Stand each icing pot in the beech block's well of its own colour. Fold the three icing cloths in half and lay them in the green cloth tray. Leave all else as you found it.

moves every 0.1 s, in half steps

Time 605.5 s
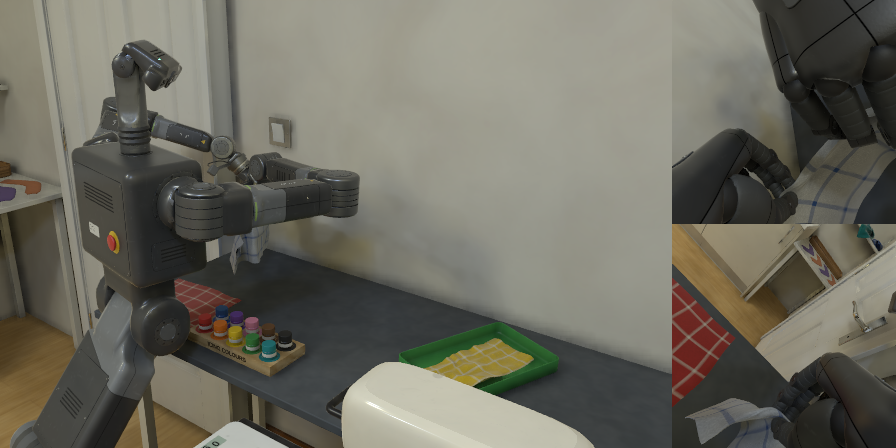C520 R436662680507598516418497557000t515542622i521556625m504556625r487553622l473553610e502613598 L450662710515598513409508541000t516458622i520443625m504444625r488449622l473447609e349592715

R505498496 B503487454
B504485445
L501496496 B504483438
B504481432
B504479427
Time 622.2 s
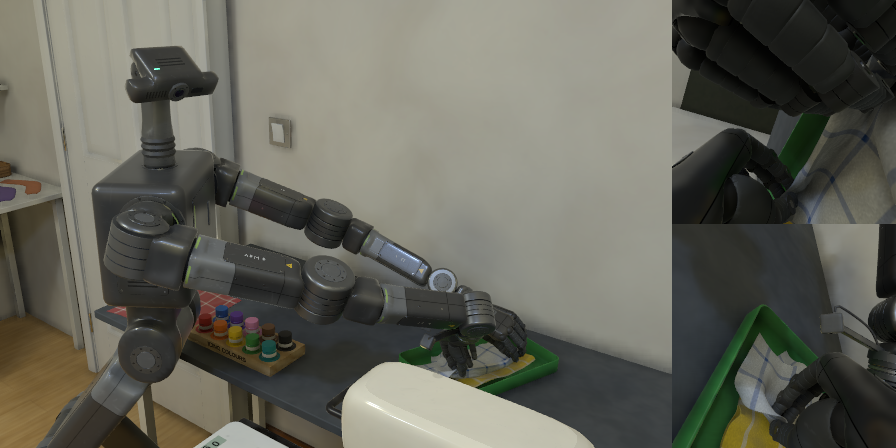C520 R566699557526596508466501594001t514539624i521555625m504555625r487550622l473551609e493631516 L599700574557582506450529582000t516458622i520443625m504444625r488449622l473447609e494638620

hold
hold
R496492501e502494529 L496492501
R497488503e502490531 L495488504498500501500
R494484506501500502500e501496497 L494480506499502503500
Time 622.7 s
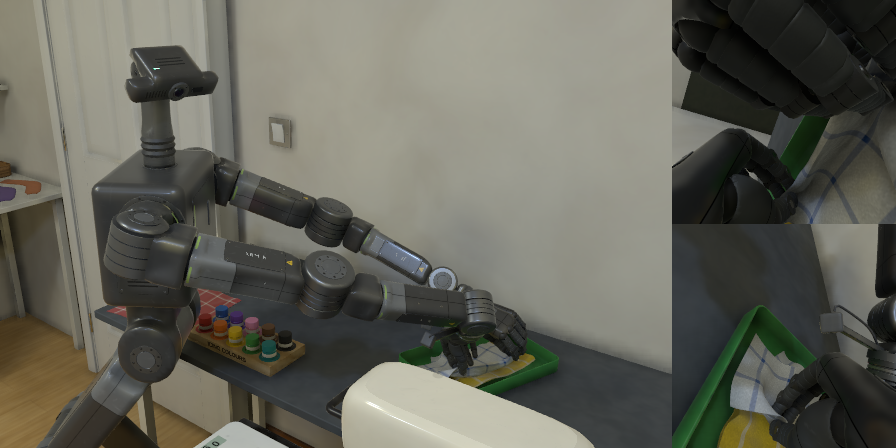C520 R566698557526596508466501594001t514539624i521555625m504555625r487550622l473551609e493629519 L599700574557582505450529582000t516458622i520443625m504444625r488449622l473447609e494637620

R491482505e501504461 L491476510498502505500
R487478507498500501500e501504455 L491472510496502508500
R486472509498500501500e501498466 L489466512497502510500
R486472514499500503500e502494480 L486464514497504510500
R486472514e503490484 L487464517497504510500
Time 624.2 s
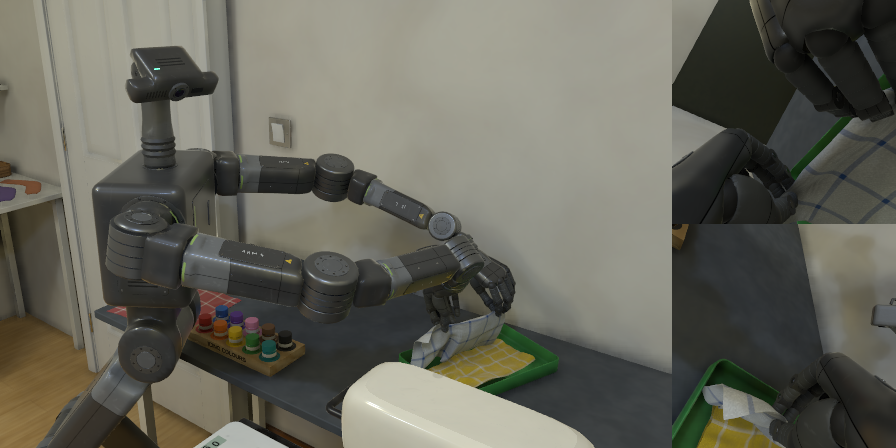C520 R557677568520598502466505594000t514539624i521555625m504555625r487550622l473551609e494623504 L590677586536593497451521585000t516458622i520443625m504444625r488449622l473447609e497616643

R480472515497500503500 L484472516499502509500
R481472517499500504500 L485470518501502508500
R480472515499500504500 L483472519501502508500
R478472516499500503500 L483472519501502508500
R477474514499502503500e504482499 L483474519500502506500
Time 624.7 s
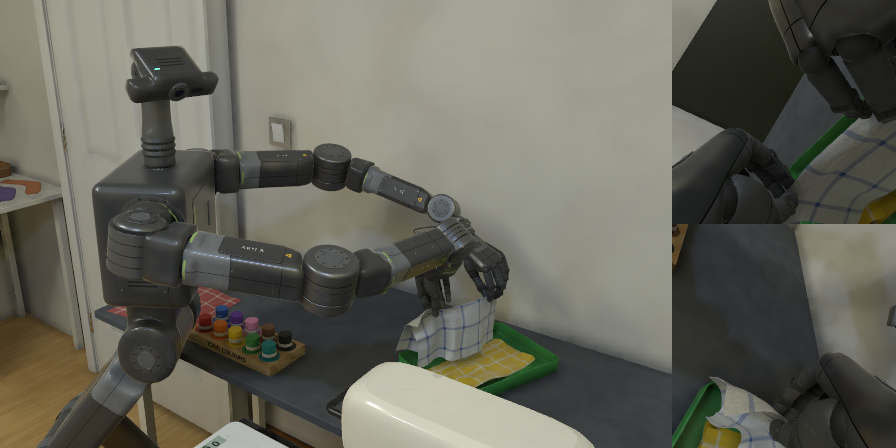C520 R552670573517599500466506594000t514539624i521555625m504555625r487550622l473551609e495620504 L586670591528596497451517586000t516458622i520443625m504444625r488449622l473447609e496611649

R476478515499502504500 L483476519500502506500
R476480517499500503500 L484478520500502506500
R476484517497500503500 L484482520
R477486519 L483486523501500504500
R475488519499500503500 L483488525501500504500
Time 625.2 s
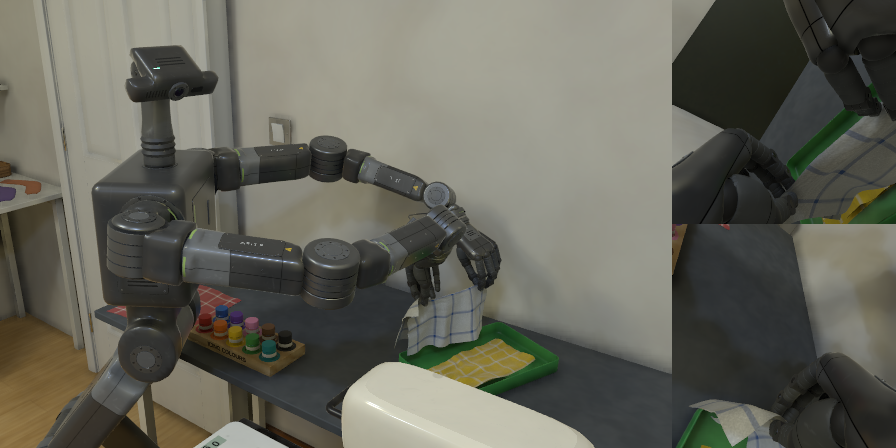C520 R546666578514599498467507594001t514539624i521555625m504555626r487550622l473551609e495617504 L582666597524597497452515586000t516458622i520443625m504444625r488449622l473447609e493607654

R474488522499500504500 L483488525501500504500
R474488522 L481488524501500504500
R476490521499500503500 L481490524501500504500
R477494519 L482492521
R480494515 L485494518
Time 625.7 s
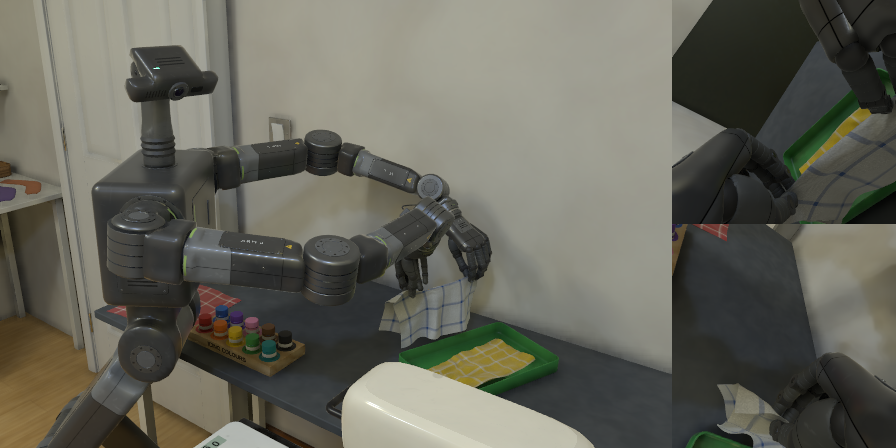C520 R540665584512599497467507594001t514539624i521555625m504555626r487550622l473551609e496616505 L577664604521598497451513586000t516458622i520443625m504444625r488449622l473447609e490605661

R485496512501500502500 L488496515
R488496508 L493498509501500502500
R491498503 L494498506
hold
hold
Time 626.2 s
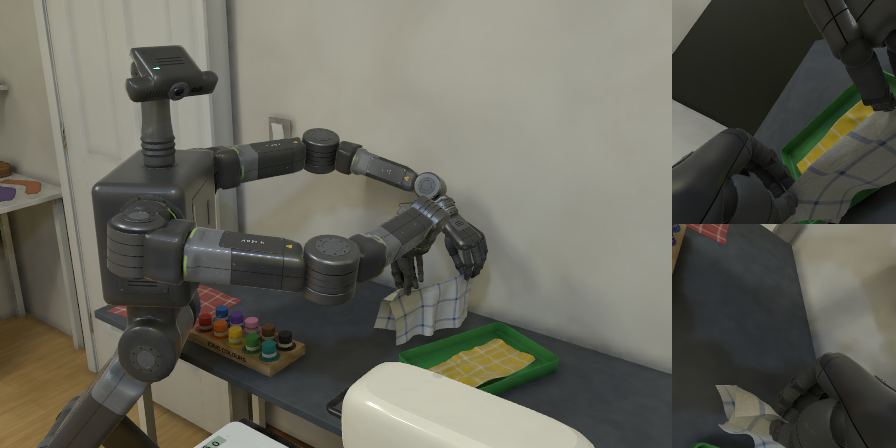C520 R538664586511599497467507594001t514539624i521555625m504555626r487550622l473551609e496617506 L576664606520598497451513586000t516458622i520443625m504444625r488449622l473447609e489604663

hold
hold
hold
hold
hold
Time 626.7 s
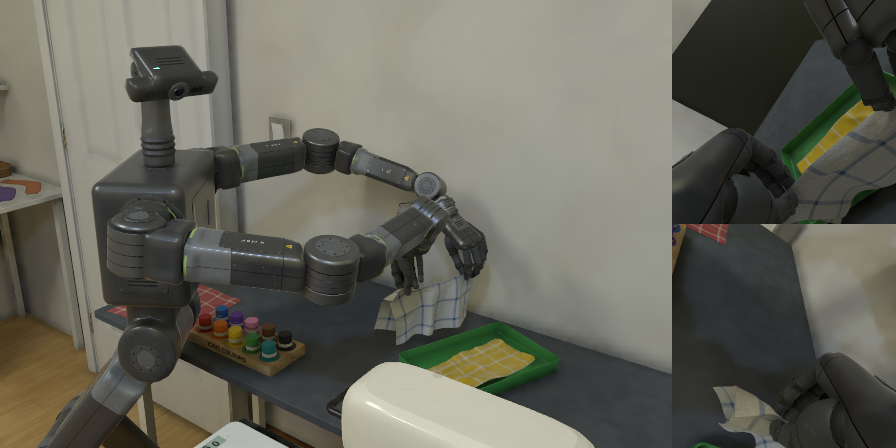C520 R538664586511599497467506594001t514539624i521555625m504555626r487550622l473551609e496617506 L576664606520598497451512586000t516458622i520443625m504444625r488449622l473447609e489604663

hold
hold
hold
hold
hold
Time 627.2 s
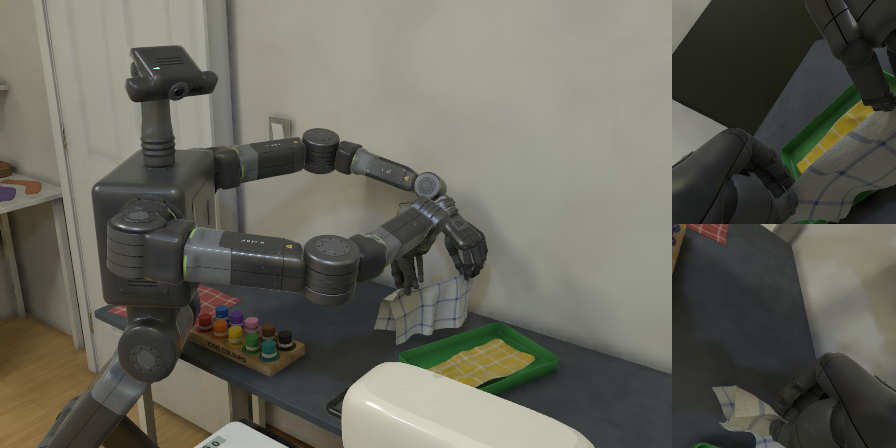C520 R538664586511599497467506594001t514539624i521555625m504555626r487550622l473551609e496617506 L576664606520598497451512586000t516458622i520443625m504444625r488449622l473447609e489604663

hold
hold
hold
R496498499 L498498501501500497500
R494500502 L499500503
R492502503 L498500505501500497500
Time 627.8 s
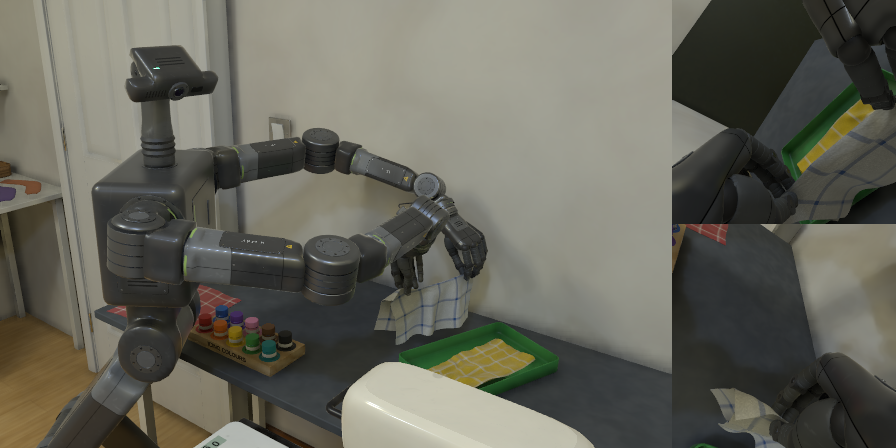C520 R538665586511599497467506594001t514539624i521555625m504555626r487550622l473551609e496617506 L576665607521598498451513586000t516458622i520443625m504444625r488449622l473447609e488604664

R491504503 L496502506501500496500
R489506506 L496506508502500493500
R489508506 L495510510504500492500
R487508507 L496510512501498491500
R489510506 L495508510501498491500
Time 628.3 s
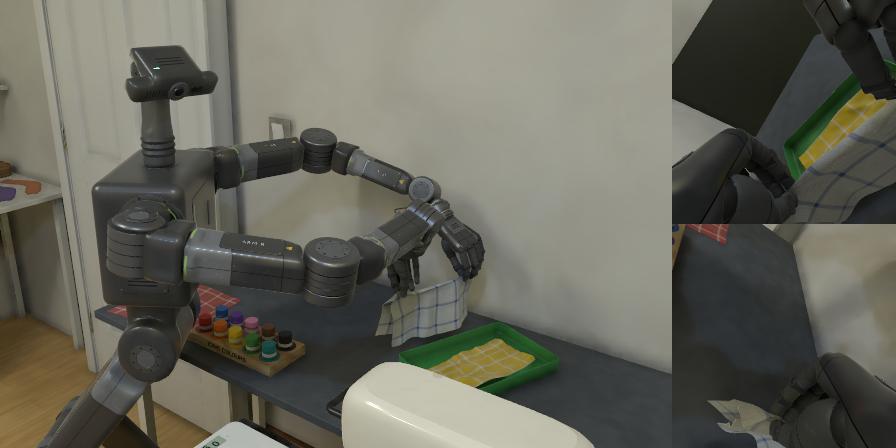C520 R536667588511599497467507594001t514539624i521555625m504555625r487550622l473551609e495618506 L576667609527596499452514586000t516458622i520443625m504444625r488449622l473447609e487605667

R489512506e502500506 L497510510504498492500
R489512506 L499510509502500493500
R493508505i500499500 L498512507502500493500
R493510505m500499500 L498510507502500493500
R494508502 L498506505502498493500
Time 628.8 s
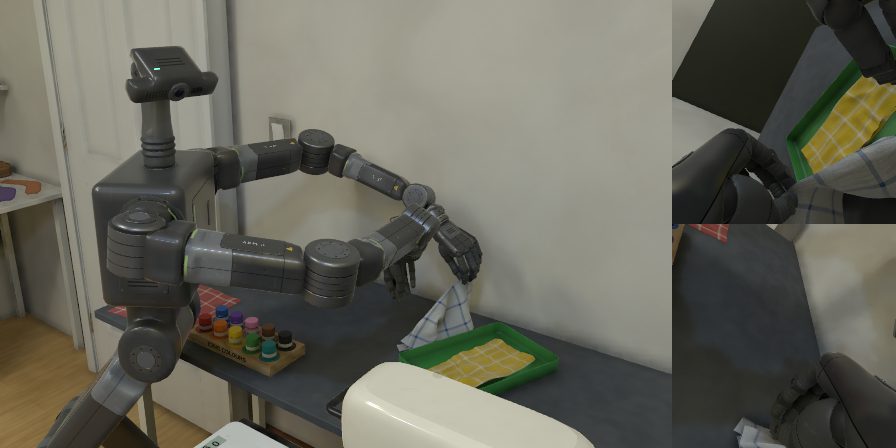C520 R534670590511599497467506594000t515541624i521554625m504554625r487550622l473551609e495619507 L576670612533594501452516586000t516458622i520443625m504444625r488449622l473447609e485606669

R496504499r500501500l500502500
L497498499
Ri500499500l500501500
hold
hold
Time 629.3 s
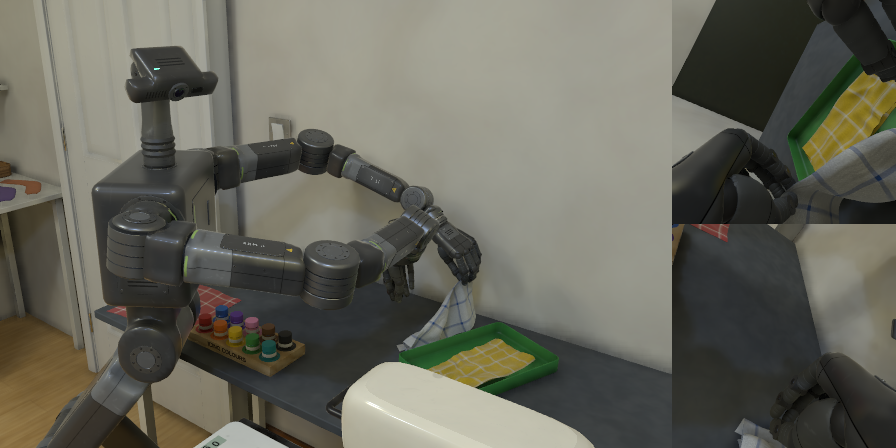C520 R534671590511599497467506594000t515541624i521553625m504554625r487551622l473553609e495619507 L576671613535594502452516586000t516458622i520443625m504444625r488449622l473447609e485606670

Rt501501500 L497496499
hold
hold
Rm500499500
hold
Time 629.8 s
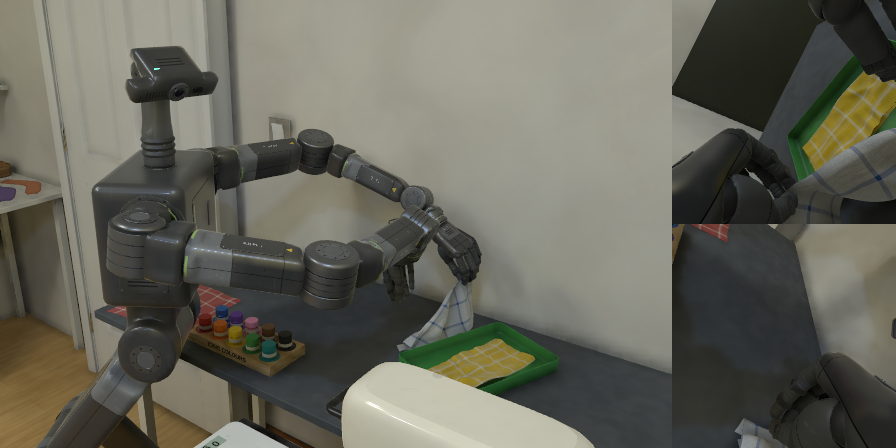C520 R534671590511599497467506594000t515541624i521553625m504553625r487551622l473553609e495619507 L576671613535594502452516586000t516458622i520443625m504444625r488449622l473447609e485606670

Ri500499500
Rt500501500
hold
hold
Rt500502500i500499500m500499500
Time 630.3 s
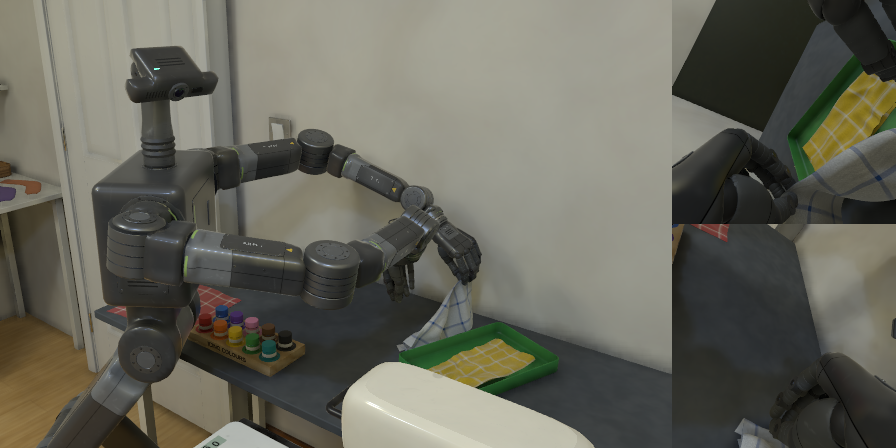C520 R534671590511599497467506594000t515541624i521553625m504553625r487551622l473553609e495619507 L576671613535594502452516586000t516458622i520443625m504444625r488449622l473447609e485606670

hold
Rt500502499i500498499
Rt500502499i500497499m500499499
Rt500502499
Rm500499500
hold
L497496497
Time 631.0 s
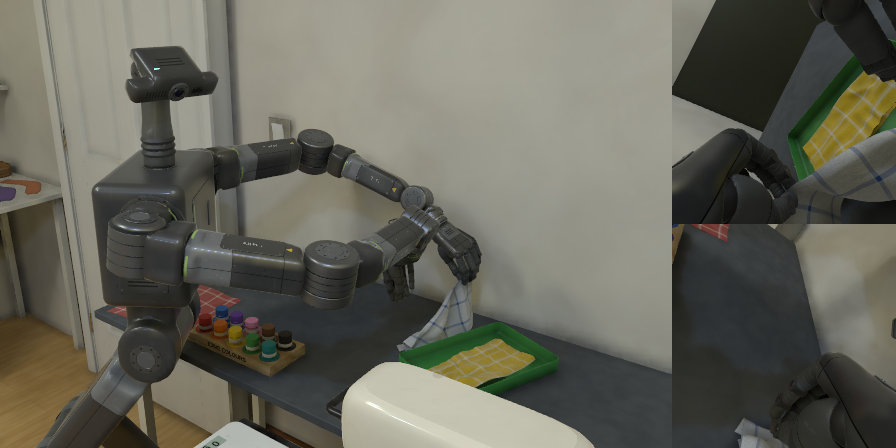C520 R534671590511599497467506594000t515541624i521552625m504551625r487551622l473553609e495619507 L576671613535594502452516586000t516458622i520443625m504444625r488449622l473447609e485606670

R497498497501498497500 L497494497
R497498497503498497500 L495490498
R496498495504496494500t501500500i499500500m500502500r500502500l500502500 L493486498501500502500
R495496493507496491500t500497500i500503500m500504500r500505500l500505500 L492484496
R495496493509494488500t500496500i500504500m500505500r500506500 L490482495499502503500
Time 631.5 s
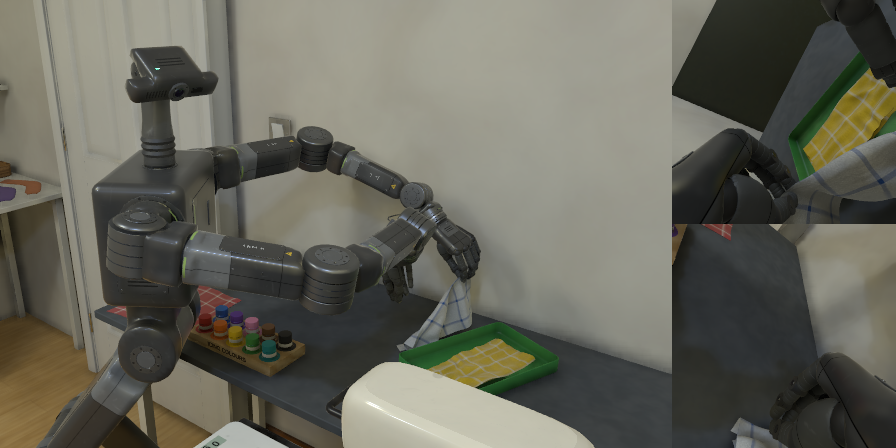C520 R534671590516599502464504593000t515540624i521554625m504553625r487554622l473556609e495620504 L575669613534594502452516586000t516458622i520443625m504444625r488449622l473447609e484605670

R495498493509492488500t500496500i500504500m500505500r500505500l500505500 L490478495499502503500
R495498491511492488500t500497500i500503500r500503500l500504500 L490476497499500503500
R495498491510492486500t500497500i500503500m500503500r500503500l500504500 L489476498501500504500
R495496491510492486500 L489476498501500504500
R495496493510492486500t500497500i500503500m500503500r500503500l500502500 L490476497499500504500
